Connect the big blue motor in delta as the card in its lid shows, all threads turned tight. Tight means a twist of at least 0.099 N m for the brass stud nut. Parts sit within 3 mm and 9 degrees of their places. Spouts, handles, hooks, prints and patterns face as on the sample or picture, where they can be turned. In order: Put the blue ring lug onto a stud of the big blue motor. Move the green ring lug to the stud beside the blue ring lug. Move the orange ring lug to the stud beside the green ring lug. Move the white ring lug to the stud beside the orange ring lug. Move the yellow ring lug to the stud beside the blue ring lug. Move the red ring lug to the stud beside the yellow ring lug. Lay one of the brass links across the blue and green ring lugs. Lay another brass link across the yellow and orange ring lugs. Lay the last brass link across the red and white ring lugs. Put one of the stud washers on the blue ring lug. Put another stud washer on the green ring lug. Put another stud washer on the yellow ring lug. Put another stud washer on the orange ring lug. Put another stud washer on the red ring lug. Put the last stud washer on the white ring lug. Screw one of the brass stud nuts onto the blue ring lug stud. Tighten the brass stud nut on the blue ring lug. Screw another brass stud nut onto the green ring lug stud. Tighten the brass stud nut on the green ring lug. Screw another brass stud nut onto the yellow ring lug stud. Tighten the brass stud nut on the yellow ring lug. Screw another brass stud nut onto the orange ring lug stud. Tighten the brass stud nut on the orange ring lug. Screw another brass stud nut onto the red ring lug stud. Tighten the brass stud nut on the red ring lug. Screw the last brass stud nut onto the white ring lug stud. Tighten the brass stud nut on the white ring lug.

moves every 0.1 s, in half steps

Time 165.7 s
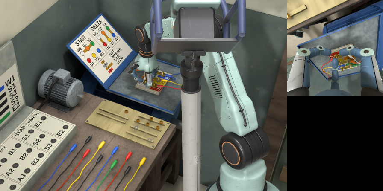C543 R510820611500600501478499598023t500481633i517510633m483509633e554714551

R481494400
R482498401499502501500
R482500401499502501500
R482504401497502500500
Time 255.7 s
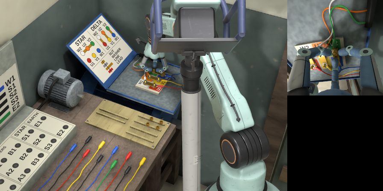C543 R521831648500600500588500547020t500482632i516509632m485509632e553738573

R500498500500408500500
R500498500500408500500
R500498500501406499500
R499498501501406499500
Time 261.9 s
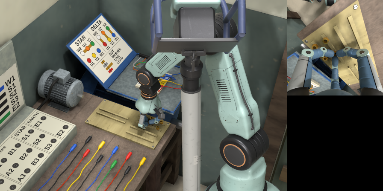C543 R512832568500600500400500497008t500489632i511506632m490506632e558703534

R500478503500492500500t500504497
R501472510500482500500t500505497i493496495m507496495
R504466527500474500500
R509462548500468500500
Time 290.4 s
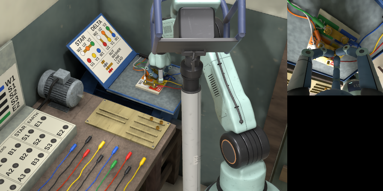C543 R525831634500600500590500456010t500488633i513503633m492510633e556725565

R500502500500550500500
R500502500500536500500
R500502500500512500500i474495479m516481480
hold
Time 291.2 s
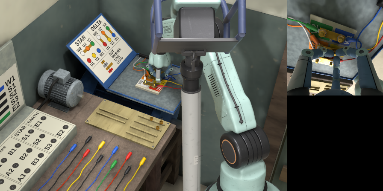C543 R525831634500600500578500438008t500488633i511504633m492509633e556725565

R500502500500444500500t500497500i503501500m498502500
R500502500501420499500t500496500i504501500m497503500
R500502500501402499500
R500500500500396500500i502502500m497500500
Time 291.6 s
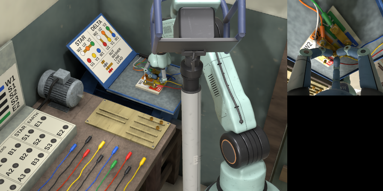C543 R525832634500600500599500490015t500484633i514505633m489512633e556725565

R500500500500396500500i501502500m498499500
R499502501501396499500
R500500500501396499500m499498500
R500498500500396500500i499501500
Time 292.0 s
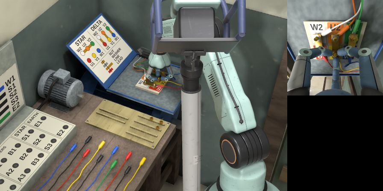C543 R525832634500600500577500564016t500484633i515507633m487510633e556725565

R500500500500398500500m499498500
R500500500499414499500
R501502499500434497500
R500502500501464499500
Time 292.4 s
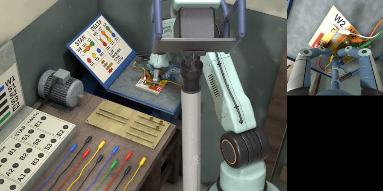C543 R525832634500600500523500597016t500484633i514508633m486508633e556726565

hold
R500500500500498500500
hold
hold
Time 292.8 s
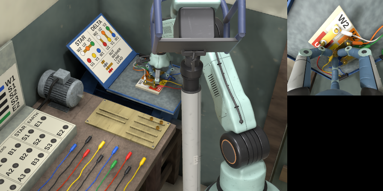C543 R525832634500600500517500598016t500484633i514508633m486508633e556726565

R500500500500502500500t500505500i495498500m505497500
R500500500500504500500
R500500500500506500500t500505500i495498500m505497500
R500500500500510500500t500500499i499499499m501499499
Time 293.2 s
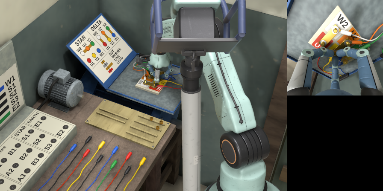C543 R525832634500600500521500598008t500488633i511506634m490506634e556726565

R500500500500526500500t500503497i495497496m505497495
R500502500499540501500
R500502500499548501500t500504498i494497496m506496496
R500500500500546500500t500505498i493497496
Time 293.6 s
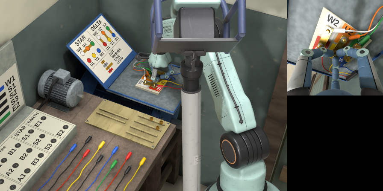C543 R525832634500600500549500587009t500488633i512505633m490508633e556726565

R500502500500528500500i491497495m507494495
R500502500500510500500t500506496i490498494m507493494
Ri489497493m508492494
Rt500507495i488497492m508491493
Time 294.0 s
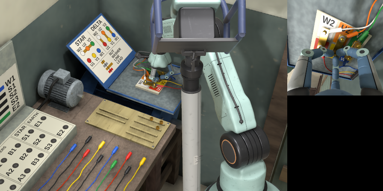C543 R525831634500600500557500582009t500488633i512505633m490508633e556726565

R500502500500504500500
R500502500500526500500t500508495i486497491m509490492
R500502500500546500500
R500502500500534500500t500509494i484496490m511489491
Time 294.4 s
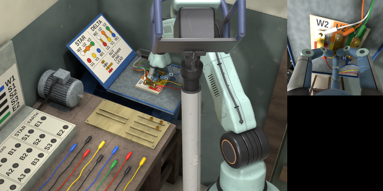C543 R525831634500600500573500569009t500488633i512505633m490508633e556726565

R500502500500512500500
Rt500510493i483496488m512488489
hold
R500502500500504500500t500511492i482495487m513487488
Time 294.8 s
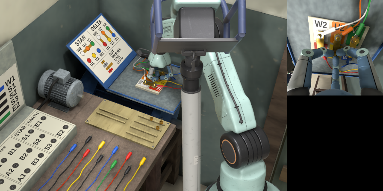C543 R525831634500600500575500567009t500488633i512505633m490508633e556725565

R500502500500528500500t500512492i481495486m513487487
R500502500500548500500t500512491i480495485m514486486
R500502500500536500500
Rt500513490i479495484m515485485
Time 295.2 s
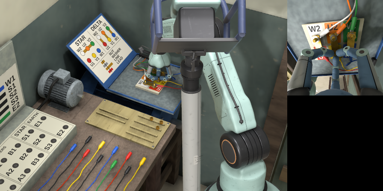C543 R525831634500600500589500547008t500488633i512505633m491508633e556725565

hold
Rt500514489i478494483m515484484
R500502500500504500500
R500502500500526500500t500515489i477493482m516484483
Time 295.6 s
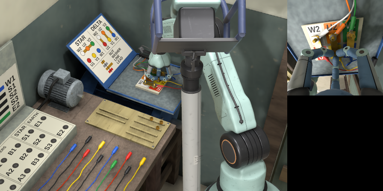C543 R525831634500600500591500542008t500488633i511505633m491507633e556725565

R500502500500546500500t500516488i477493481m517483482
R500502500500534500500
Rt500516487i476493479m518483480
hold
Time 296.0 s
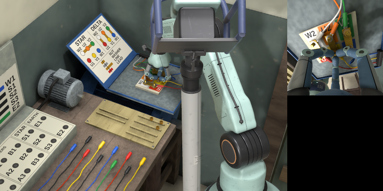C543 R525831634500600500597500524007t500489633i511505633m491507633e556725565

Rt500517486i475492478m519482479
Rt500513490i480494484m515486485
Rt500505497i492498496m506495496
Rt500499500i501500500m499500500
Rt500497500i503502500m497502500
Rt500494500i505503500m495503500
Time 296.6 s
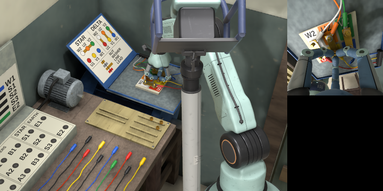C543 R525831634500600500597500524009t500488633i512505633m490507633e556725565

R500502500t500494500i505504500m494503500
Ri503503500m496501500
Ri501502500
hold
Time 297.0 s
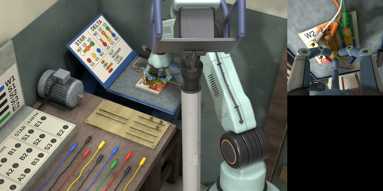C543 R525832634500600500597500524020t500482633i516509633m485510633e556726565

R500500500500492500500
R500500500500482500500
R500498500500464500500
R500498500500444500500
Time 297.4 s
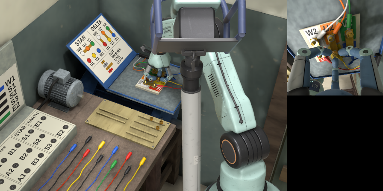C543 R525832634500600500592500539020t500482633i516509633m485509633e556725565

R500498500500422500500
R500498500500404500500
R500498500500398500500
R500498500500396500500
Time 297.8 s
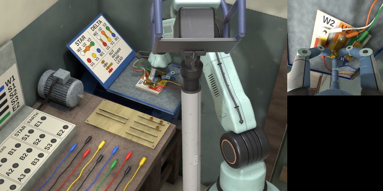C543 R525831634500600500548500588020t500482633i516509633m485509633e556725565

R500498500501394499500
R500498500501394499500
R500498500500398500500
R500498500500400500500
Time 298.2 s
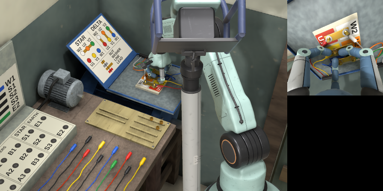C543 R525831634500600500470500595020t500482633i516509633m485509633e556725565

R500500500501414499500
R500500500501434499500
R500500500499464499500
hold
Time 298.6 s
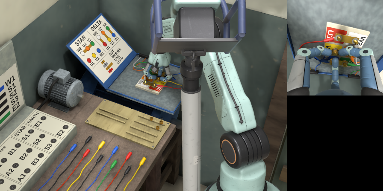C543 R525831634500600500428500570020t500482633i516509633m485509633e556725565

R500500500500498500500
hold
hold
R499488499
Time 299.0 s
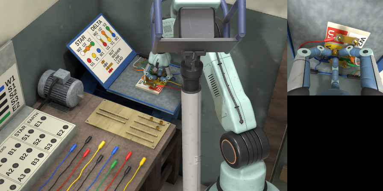C543 R525830634500600500427500569020t500482633i516509633m485509633e556725565

R499472493
R497462475500492500500
R494458452500484500500
R489460425500476500500
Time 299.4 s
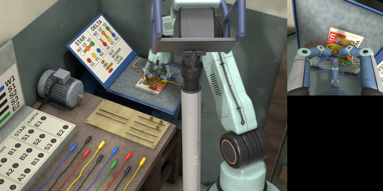C543 R524823628500600500423500564020t500482633i516509633m485509633e558719559

R487470408500472500500
R485480398500470500500
R485488395499468499500
R485494395499468499500
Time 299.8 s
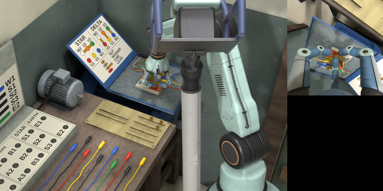C543 R521818607500600501411500545020t500482633i516509633m485509633e560707545

R485500395497468500500
R486508400497470500500
R486514405500470500500
R488520421500468500500
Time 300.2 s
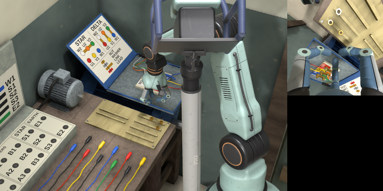C543 R518819584500600501403500523020t500482633i516509633m485509633e563701534

R491526441497468500500
R495528468497470500500
R497524486500470500500
R499518496500474500500
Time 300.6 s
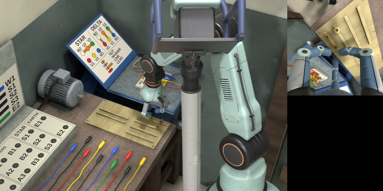C543 R516825576500600501400500499020t500482633i516509633m485509633e562701533

R499512499500480500500
R500506500500490500500
hold
hold
hold
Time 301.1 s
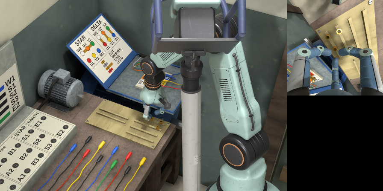C543 R516827575500600501401500489020t500482633i516509633m485509633e561702534

hold
R500512500
R501522499500502500500
R501524499
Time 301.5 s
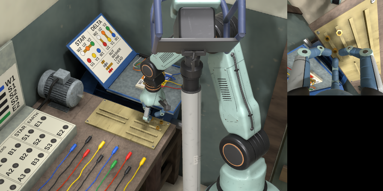C543 R516830575500600500400500490020t500482633i516509633m485509633e560702535

R500520500
R500514500
R500510500
R500506500
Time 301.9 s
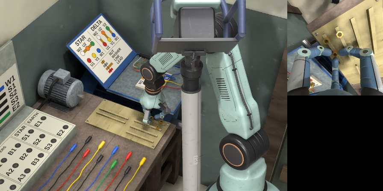C543 R516833575500600500400500490020t500482633i516509633m485509633e558704537

hold
hold
Rt500506500i495497500m504497500
hold
Rt500505500i495497500m505497500
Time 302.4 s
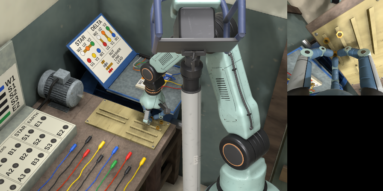C543 R516833575500600500400500490011t500487633i512507633m488507633e558704537

Rt500504500i495497500m505497500
Rt500504500i495497500m505497500
Rt500501499i498499498m502499498
Rt500503497i495497495m505497495
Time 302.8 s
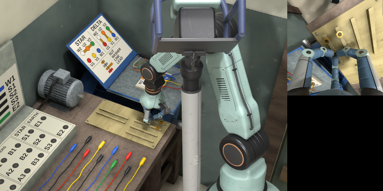C543 R516832575500600501400500490008t500488633i510506633m490506633e558704537

hold
hold
Ri495497496
Rt500504497i494497496m506497496
Ri493497495m506496495
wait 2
R500494500
R501486501500498500500
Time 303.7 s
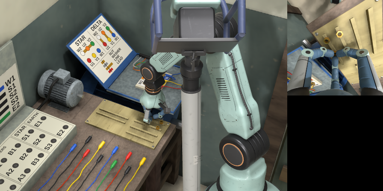C543 R516832575500600500400500490007t500488632i510506632m490506632e559703537

R500478503500492500500
R500474508500482500500
R499466524500474500500
R499462544500468500500
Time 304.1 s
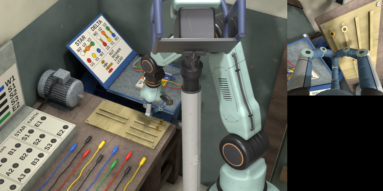C543 R516825579500600500403500475007t500488632i510506632m490506632e561702535

R499466566500466500500
R499472583500466500500
R498478593500466500500
R497484598501466499500
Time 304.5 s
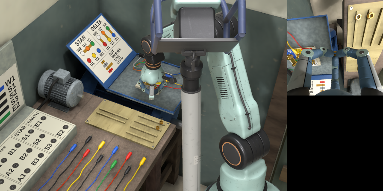C543 R516819598500600499413499451007t500488632i510506632m490506632e560705541

R497492598501466499500
R498496599501464499500
R499502598503466500500
R499506598503466500500
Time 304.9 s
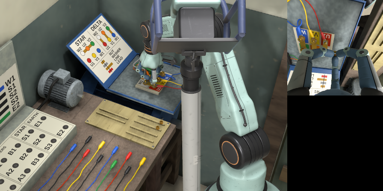C543 R516819620500600500429500429007t500488632i510506632m490506632e556714552

R498510593501466501500
R496516583501466501500t500505497i494496495m507496495
R499522566503466500500
R499526547501466499500
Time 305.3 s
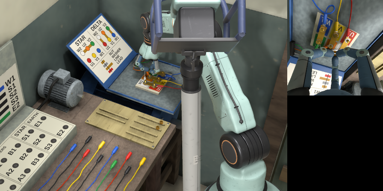C543 R516823636500600499450500413007t500488632i510506632m490506632e553726564

R499526527501464499500
R500522511501466501500
R500516503501472501500
R500510500503480500500
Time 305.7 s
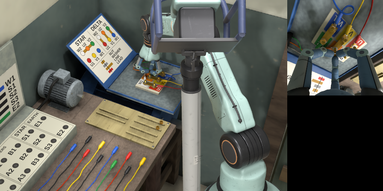C543 R516827639500600500472500404007t500488632i510506632m490506632e552730567

R499504499501488499500
R500500500500496500500
hold
hold
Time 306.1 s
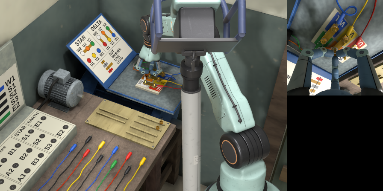C543 R516827639500600500475500403007t500488632i510506632m490506632e552730567

hold
R500504500
R500508500
R500510500
R499510501
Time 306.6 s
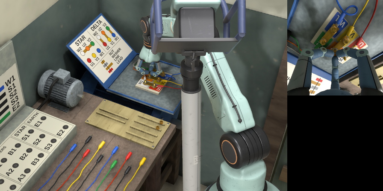C543 R516829639500600500475500403007t500488632i510506632m490506632e552731568

R500508500
R500506500
hold
hold
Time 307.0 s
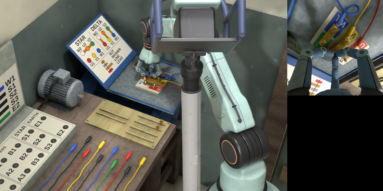C543 R516830639500600500475500403007t500488632i510506632m490506632e552732568

hold
R501502499
R500506497500504500500
R499504499500526500500
R500502500500554500500
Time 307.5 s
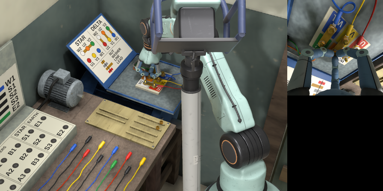C543 R516831639500600500462500408007t500488632i510505632m490506632e552732568

R500500500499580501500
R500500500499598501500
R500502500500604500500
R500502500500606500500
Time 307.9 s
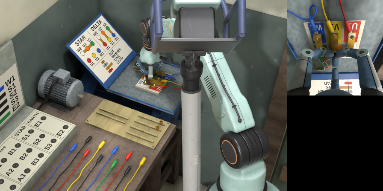C543 R516831639500600501410500457007t500488632i510506632m490506632e552732568

R500500500499606501500
R500500500499606501500
R501502499499608501500
R501502499499606501500
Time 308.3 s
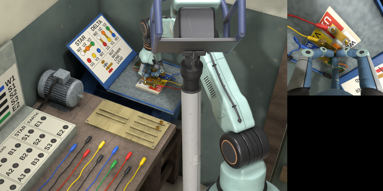C543 R516831639500600500407500537007t500488632i510506632m490506632e552732568

R500502500499604501500
R500502500500604500500
R501502499500606500500
R501502499499608501500
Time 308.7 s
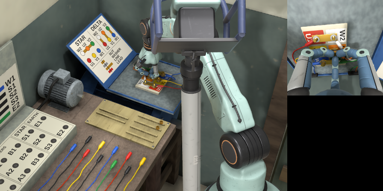C543 R516831639500600500461500592007t500489632i510506632m490506632e552732568

R500502500499608501500
R500502500499608501500i494495495m506495495
R501502499499604501500
R501502499500604500500
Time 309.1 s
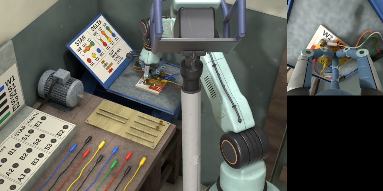C543 R516831639500600500540500592007t500488632i510506632m490506632e552732568

R501502499500608500500
R501502499499606501500
R501502499499604501500
R500502500500608500500
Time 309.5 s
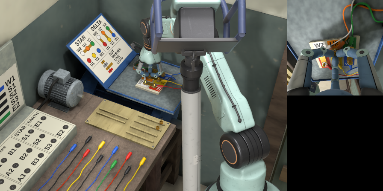C543 R516831639500600500594500533007t500488632i510506632m490506632e552732568

R499502499500606500500
R500502497499606501500
R501502499499606501500
R500502500500602500500
